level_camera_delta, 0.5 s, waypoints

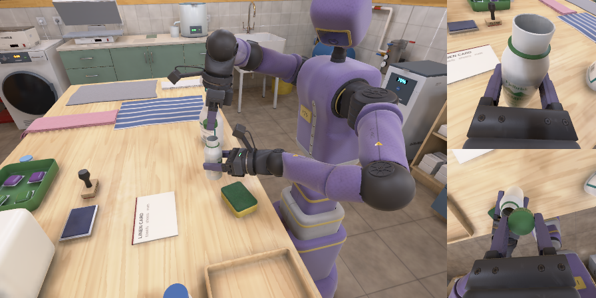R -36 275 526, -18 98 -1, -5 0 100, 34. L -36 382 505, -93 18 31, 32 0 95, 46. Camera 493, -1 57 82, 100 1 0

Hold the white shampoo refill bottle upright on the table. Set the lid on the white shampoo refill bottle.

R506506504500500496466 L506499524500509500490
